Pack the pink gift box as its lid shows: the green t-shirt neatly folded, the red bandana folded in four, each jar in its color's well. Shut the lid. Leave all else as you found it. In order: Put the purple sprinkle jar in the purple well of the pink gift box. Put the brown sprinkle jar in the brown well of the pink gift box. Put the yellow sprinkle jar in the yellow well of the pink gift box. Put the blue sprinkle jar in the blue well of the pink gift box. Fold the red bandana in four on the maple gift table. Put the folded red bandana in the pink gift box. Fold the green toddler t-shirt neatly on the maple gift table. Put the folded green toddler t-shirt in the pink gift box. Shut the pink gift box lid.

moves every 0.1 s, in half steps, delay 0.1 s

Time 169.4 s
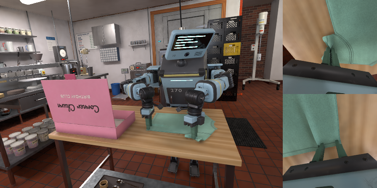C514 R503612469500600500467500406036e468559539 L558613431500600500579500562004e618549479

R497502491
R497498491
R497492491
R497488491
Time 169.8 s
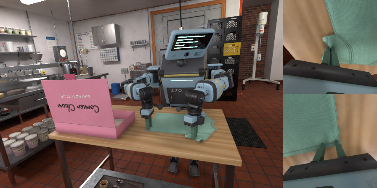C514 R502612468500600500467500406033e469559538 L558613431500600500579500562004e618549479

R499486493
R499490496
hold
R500498500
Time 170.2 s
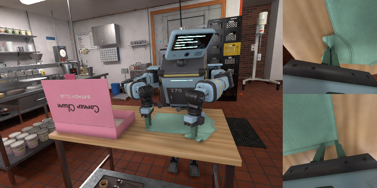C514 R502610467500600500467500406033e470558537 L558613431500600500579500562004e618549479

hold
hold
R500506497
R499510496500500500503
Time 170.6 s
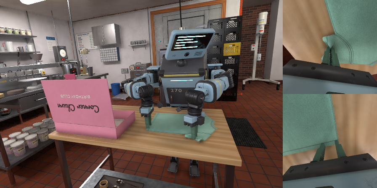C514 R502610467500600500467500406033e470558537 L558613431500600500579500562004e618549479

R499514493
R499516493
R499514496
R499508496500500500497
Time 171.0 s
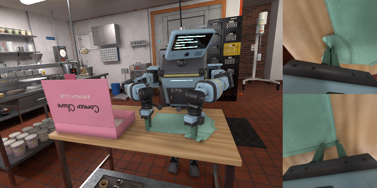C514 R502612465500600500467500406036e471559536 L558613431500600500579500562004e618549479

R500504497500500500508
hold
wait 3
R500504503500500500494
R501504504500500500490
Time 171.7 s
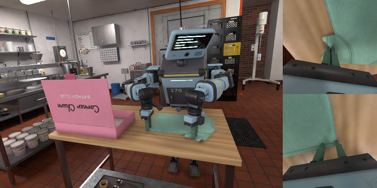C514 R502612465500600500467500406034e471559536 L558613431500600500579500562004e618549479

R501504504
R501504504500502500492
R501504507
R501504507500500500494
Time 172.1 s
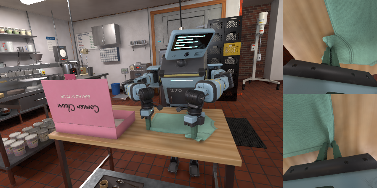C514 R502612466500600500466500406016e470560537 L558613431500600500579500562004e618549479

hold
R501504504500500500497
R501504507
R501504507
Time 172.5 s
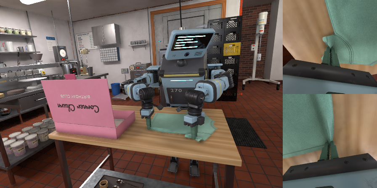C514 R503612467500600500467500406006e469560538 L558613431500600500579500562004e618549479

R503504506
R503504506
R501504504500500500495
hold
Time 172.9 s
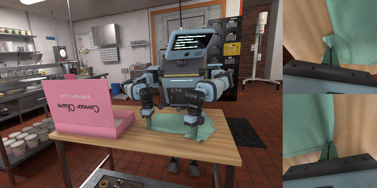C514 R503612469500600500467500406004e469560538 L558613431500600500579500562004e618549479

hold
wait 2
R499500501499500501500 L503492503499498501500
R500494503494500503500 L504482507496496501500
R501488504491500503500 L506470511493494501500
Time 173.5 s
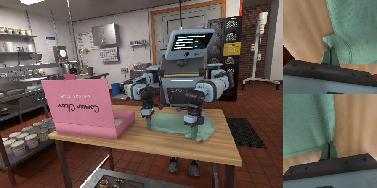C514 R503612469500600498467498406004e468560539 L558611432500600499578501562004e621548479

R501482504490500504500 L506466514491492503500
R500482506490500504500 L506464514491492503500
R501482504490500504500e487484510 L507466516491490503500
R501486504490502504500 L505468517491488503500e530470499
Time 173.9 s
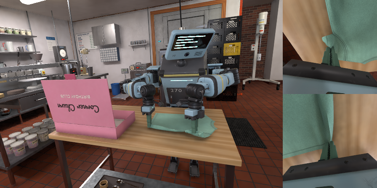C514 R504609470497600491467491406004e465558541 L559604435498600492575506566004e628542478

R501486507490502504500 L507474518493486501500e527472502
R501488507491500503500 L507476521493484501500e525470503
R503488506491500503500 L510476524493482504500
R504490507490500504500 L510478524493478504500
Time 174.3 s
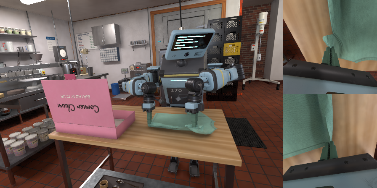C514 R504606471494599484467483407004e463556544 L561598439497599486567512574004e634536478

R503492509490500504500 L510484524493478504500
R503492509491500503500 L508486526491478503500
R501492507491500503500 L510486527491478503500
R503494509491500503500 L511488528493478504500
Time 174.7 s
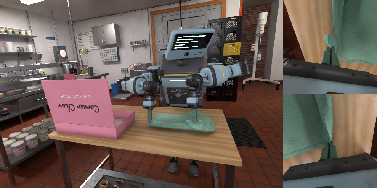C514 R505604473492597477467476409004e461555546 L563595444497598479553519582004e639532478

R504496507491500503500 L510490527493476504500
R504496507491500503500 L511492526493476504500
R503498509490500504500 L511496528493476504500
R501500510490500504500 L511498528493476504500e510486504
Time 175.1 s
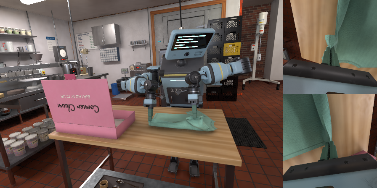C514 R505603474490595471468469410004e459555548 L566593450498596473537526589004e643529479

R504500510490500504500 L510502530491474506500e508482506
R504500510491500503500 L510504530491474506500
R503502509491500503500 L511504528491476506500
R503504509490500504500 L511508528491476506500
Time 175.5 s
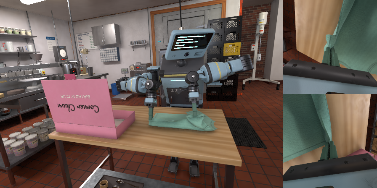C514 R506603477487593464469462413004e457556550 L568593457500594467519533593004e644526480

R504502507490500504500 L511510528491476506500
R503502509490500504500 L510512527491478506500
R501504507490500504500 L510512524490480504500
R501506507490500504500 L510516524490480504500
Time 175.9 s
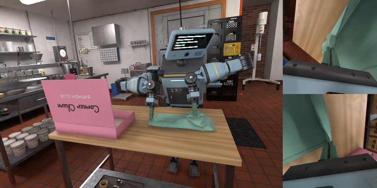C514 R507603479484589457470454416004e456557552 L571596463502591460500540592004e644526480

R504508507493500504500 L507520524489482506500
R504510507491500503500 L507522521489484503500
R503510506490500504500 L507522518490486501500
R500510506490500504500 L505524517489488500500
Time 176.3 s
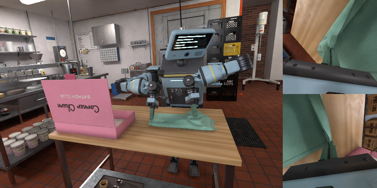C514 R508605480482585451472448420004e455559553 L572600468505588453488547587004e642527480

R500510503490500504500 L507526516487490498500e475502500
R500512503490500504500 L506528514487492498500
R501512504490500504500 L504528513487494498500
R501510504491500503500 L504526510490496498500
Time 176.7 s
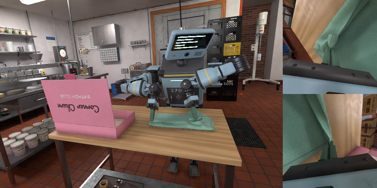C514 R508607481480581446473442423004e455561554 L573605471509584446483555582004e636529479

R501506501494500503500 L503518509493496499500
R500504500496500501500 L501510504
hold
R500500500
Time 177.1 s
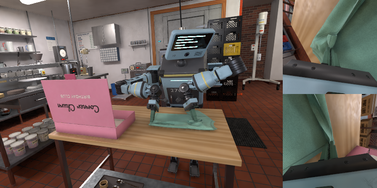C514 R508609481479579442474438426004e454562555 L574609472511581443482558579004e633530479

hold
R500500500500500500510 L500500500500500500510
R500498497500500500506 L501498496500500500506
R499496493500500500515 L501496493500500500508
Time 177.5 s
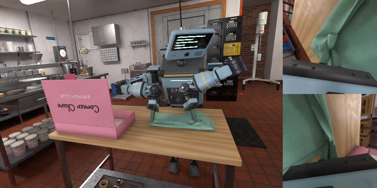C514 R508609481479579442474439426010e454562555 L574608472511581443482558579009e634530479

R497492491 L502492490
R496492490500500500516 L502492490500500500519
R496492490 L503494492
R499494493 L503496494
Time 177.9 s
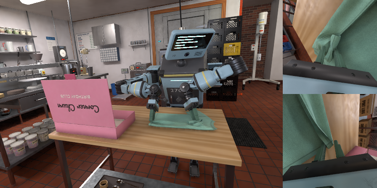C514 R507607479479579442474439426028e455561554 L574607470511581443482558579028e635529479

R499496496 L501496496
hold
hold
hold
R501502504506500497500 L499502504506500500500
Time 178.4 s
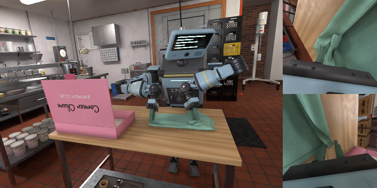C514 R507607478479579442474439426028e455561554 L574607470511581443482558579028e636529479

R503504509511500494497 L497504508511500500500
R501504510516500493496 L497504511516500502500
R503504511518500493500e500486497 L496504513518500504497
R504504513518500493500 L496504516520500503500
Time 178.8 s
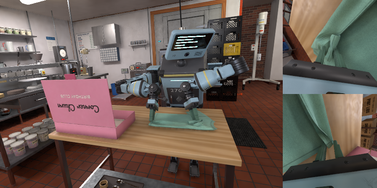C514 R507607480482585450472447420024e455560554 L574607471510586450482551584027e638530479

R504504513518500493500 L497504517518500502500
R503504514517500492500 L494504517517500503500
R506502514516500493500 L494504517514500503500
R504504516514500494500 L497504520513500502500e503500500
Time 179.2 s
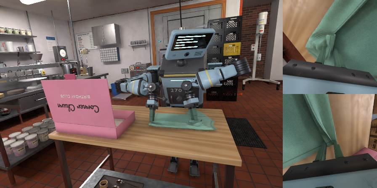C514 R508608483487591461469459414024e455559553 L573608475508592462480539590025e640532478

R505502517513500496500 L496502521511500503500
R505502520513500496500 L495502524511500503500
R508500520513500496500 L495502527513500502500
R508502526513500496500 L494502528511500503500
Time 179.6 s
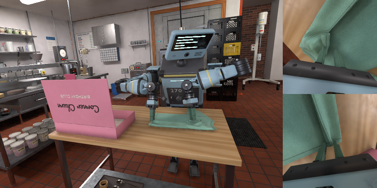C514 R509609487490595470468469411024e455559553 L572609480507595470480531593025e640532478

R508500528510500496500 L493500530511500503500
R510498533510500496500 L495498532511500503500
R511496537511500497504e497494506 L500496534511500503503
R512490538511500497500e493488507 L507488538511500503500
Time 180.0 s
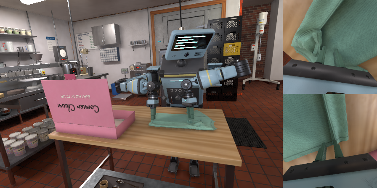C514 R511608493493597478467477408024e455558554 L571608487505598478479522595025e640533478

R512482541510500496505 L512478544511498503505
R512476544511500494500 L518472550511498503500
R514470545511500494503 L518464553511498506503e521476507
R514474545511500497500 L521470555511498503500e520478506
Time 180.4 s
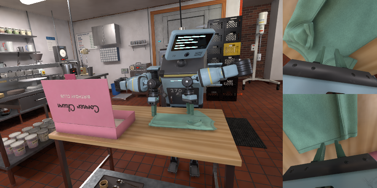C514 R514604503496599486467485407034e453556555 L574603496502599487478514597034e645530479

R514480545510500499500 L519478557510500502500
R512492547510500496500 L522494557510500502500
R514502548510500496500 L525502557510500502500
R516508548509500497500 L528512560508500500500
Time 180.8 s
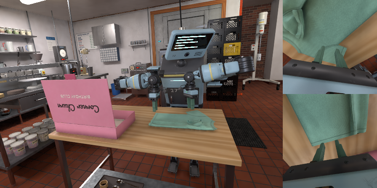C514 R517601513498600493466493406034e452555557 L578600509500600494477506597034e647529479

R516510548509500497500 L528516557508500500500
R512510541509500497500 L524514547507500501500
R510508530 L518510536506500500500e500500500
R507504516503500500500 L511506520
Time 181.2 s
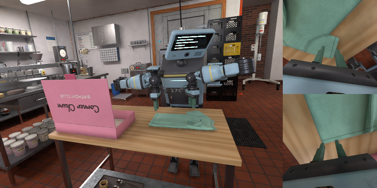C514 R520603522500600499466499406034e452556558 L584602520500600499477501597034e648531479

L504502507
hold
hold
L496494482500492500504
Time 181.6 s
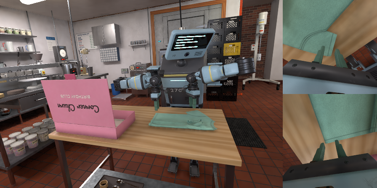C514 R521603523500600500466500406034e452556558 L585603522500600500477500597034e647531479

L493488465500484500506
L491484450500480500500
L489482443500476500500
L488482436500472500500
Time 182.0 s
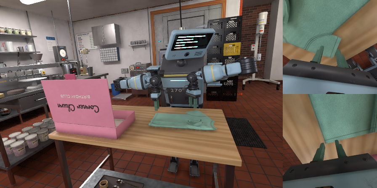C514 R521603523500600500466500406034e452556558 L583600514500600500466500594040e652531479

L488482433500472500505
L488486433500472500500e514494503
L488490433499470501500e511494503
L488496433499470501500e504500501
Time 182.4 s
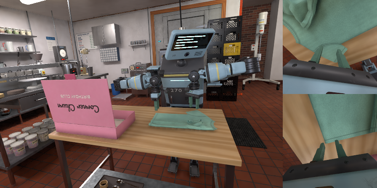C514 R521603523500600500466500406034e452556558 L581597499500600501446500584045e655530480

L488500433500468500500e499506499
L488500433500466500500e496502499
L487502432500466500504
L487502435500466500500
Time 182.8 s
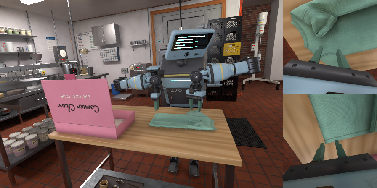C514 R521603523500600500466500406034e452556558 L578597483500600501425500566049e654531480

L487502438500466500500
L488502442499470501500
L489504446499476501500
L491508453499480499500
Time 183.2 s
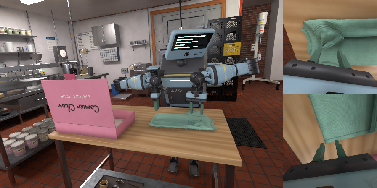C514 R521603523500600500466500406034e452556558 L575597471500600501413499550049e652533479

L491510459499482499500e484500498
L491514462500486500500
L493518465499488501500
L495520472500490500500
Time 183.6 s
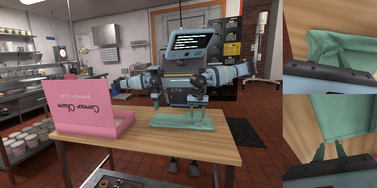C514 R521603523500600500466500406034e452556558 L573600462500600501408500539049e648534478

L496514479500492500500
R499500501 L497506489
L499502496499498501500
hold
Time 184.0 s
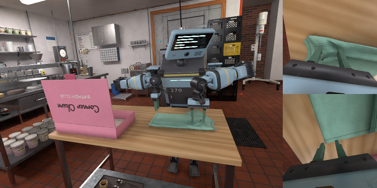C514 R520603524500600500466500406034e452556558 L572602459500600500406500534049e647536478

hold
L500508500
L499516499
L499524499
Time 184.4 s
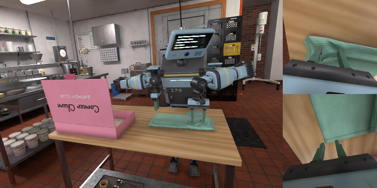C514 R520603524500600500466500406034e452556558 L572604458500600500406500534049e647537477

L497526497
L497522497
L499518499
L497514506
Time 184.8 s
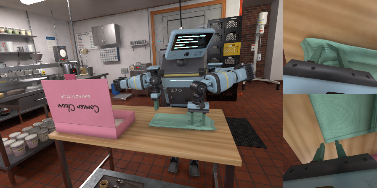C514 R520603524500600500466500406034e452556558 L572608458500600500406500534049e646540477

L498508513
L497504520
L497504523e499490501
L494502525e496488501
